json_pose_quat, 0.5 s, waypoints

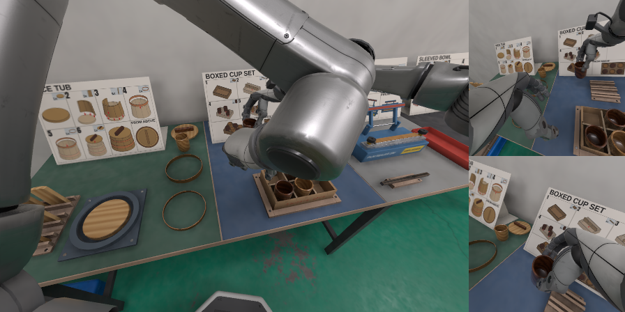R 674 5 160, -18 31 -93, 87 50 0, 48, tips 13 16 134, 26 81 136, 7 81 135, -11 47 60. L 408 -12 214, 27 -19 -94, -59 -80 -1, 67, tips 12 -9 134, 26 -92 136, 7 -92 136, -11 -44 71. Base. Head 6 43. Camera 137 3 496, 72 8 -69, 11 -99 -1
{"right": {"position": [0.674, 0.005, 0.160], "rotation": [0.157, -0.493, -0.851, -0.094], "gripper": 0.048, "thumb": [0.013, 0.016, 0.134], "index": [0.026, 0.081, 0.136], "middle": [0.007, 0.081, 0.135], "ring": [-0.011, 0.047, 0.060]}, "left": {"position": [0.408, -0.012, 0.214], "rotation": [0.047, 0.936, -0.309, 0.161], "gripper": 0.067, "thumb": [0.012, -0.009, 0.134], "index": [0.026, -0.092, 0.136], "middle": [0.007, -0.092, 0.136], "ring": [-0.011, -0.044, 0.071]}, "base": [0.000, 0.000, 0.000], "head": [0.110, 0.759]}

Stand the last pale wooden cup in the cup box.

{"right": {"position": [0.675, 0.007, 0.159], "rotation": [0.161, -0.494, -0.849, -0.094], "gripper": 0.034, "thumb": [0.014, 0.031, 0.132], "index": [0.024, 0.076, 0.135], "middle": [0.007, 0.074, 0.133]}, "left": {"position": [0.408, -0.009, 0.214], "rotation": [0.053, 0.934, -0.312, 0.162], "gripper": 0.068}, "base": [0.000, -0.008, -0.015]}
